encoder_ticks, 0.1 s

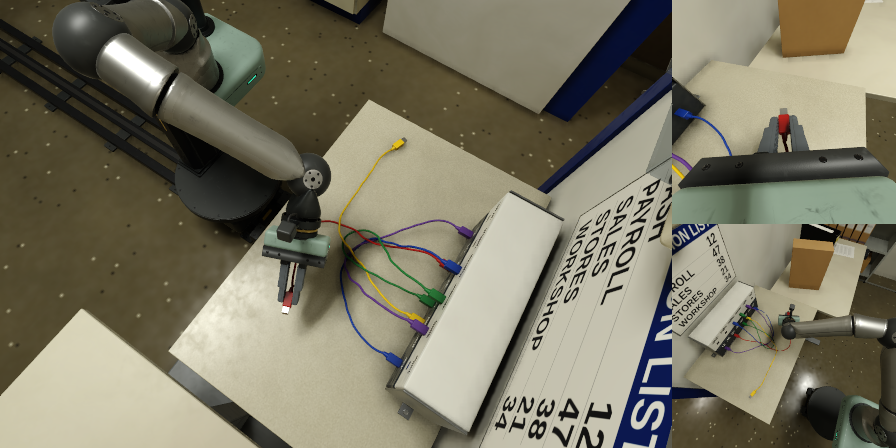R joints 57 50 57 96 73 -69 111, 623 -347 877, 30 -75 -59, -93 -38 0, 15. Torso joints 383. Base. Camera 758 -433 1569, -19 34 -92, 83 55 3
2698,2622,2699,3141,2875,1267,3307,15,383,0,0,2048

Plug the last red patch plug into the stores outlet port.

2696,2610,2725,3161,2858,1319,3267,0,383,0,0,2048
